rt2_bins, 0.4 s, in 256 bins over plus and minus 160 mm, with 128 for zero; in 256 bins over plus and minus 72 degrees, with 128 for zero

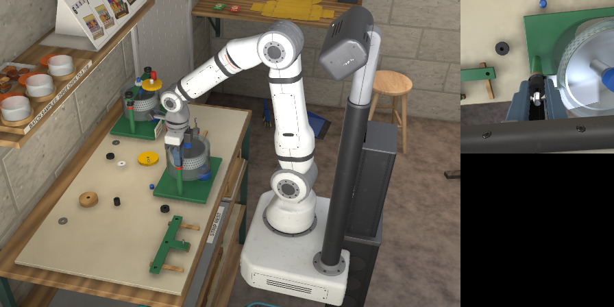R 429 -48 172, 1 0 -100, 4 -100 0, 18. Base. Camera -55 1167 1166, 20 -78 -60, -96 -26 1

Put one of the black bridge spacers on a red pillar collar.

0 128 128 128 128 128 128 185 128 128 128
